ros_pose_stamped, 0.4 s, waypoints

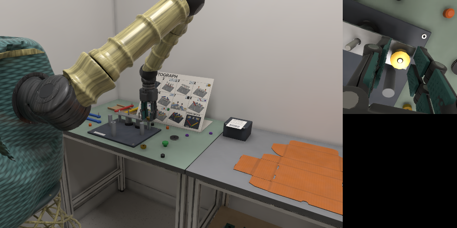R 668 -175 89, 0 -1 -100, -3 -100 1, 37. Base. Camera -446 -786 563, 86 37 -34, 41 -91 3
pose: {position: {x: 0.6679, y: -0.1746, z: 0.0886}, orientation: {x: 1.000, y: -0.017, z: 0.001, w: 0.004}}
gripper: {position: 0.0371}
base: {forward: 0.0000, left: 0.0000, turn_left: 0.000}

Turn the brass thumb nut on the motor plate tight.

pose: {position: {x: 0.6678, y: -0.1738, z: 0.0883}, orientation: {x: 0.921, y: 0.390, z: -0.001, w: 0.000}}
